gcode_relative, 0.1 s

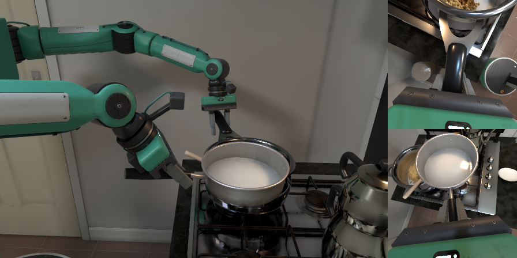R 718 -312 235, 56 22 -80, 35 -94 -1, 19. L 809 151 111, 9 -30 -95, -96 -27 0, 37. Camera 758 -823 588, -4 90 -44, 100 4 0

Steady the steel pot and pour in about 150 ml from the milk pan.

T1 G91 G1 X-0.9 Y-4.6 Z-14.9 A0.1 B-0.3 C-2.6 S0.0
T2 G91 G1 X0.0 Y0.0 Z0.0 A0.0 B0.0 C0.0 S26.5
